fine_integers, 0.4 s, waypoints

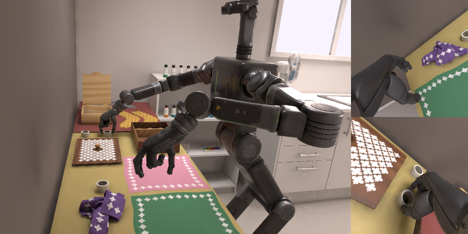R 533 -454 30, 0 0 -100, 100 0 0, 24, tips 15 20 124, 15 74 125, 7 44 70, -10 40 62, -21 39 56. L 430 395 212, 0 1 -100, -100 0 0, 67, tips 15 -6 125, 24 -87 126, 7 -88 126, -10 -40 66, -21 -39 59. Base. Camera 589 1107 587, -26 -92 -28, -96 25 7
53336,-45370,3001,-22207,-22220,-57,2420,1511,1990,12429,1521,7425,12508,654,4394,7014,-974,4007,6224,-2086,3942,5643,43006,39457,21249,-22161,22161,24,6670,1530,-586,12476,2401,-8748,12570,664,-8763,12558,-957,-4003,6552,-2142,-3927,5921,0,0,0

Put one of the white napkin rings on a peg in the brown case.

53336,-45370,8001,-22209,-22219,82,965,1610,3055,12236,1691,6253,12305,654,4395,6610,-970,4010,5822,-2084,3993,5343,42945,39456,21341,-22160,22162,27,6732,1539,-566,12475,2399,-8762,12569,662,-8776,12560,-962,-4004,6515,-2099,-3969,5805,-48,31,0
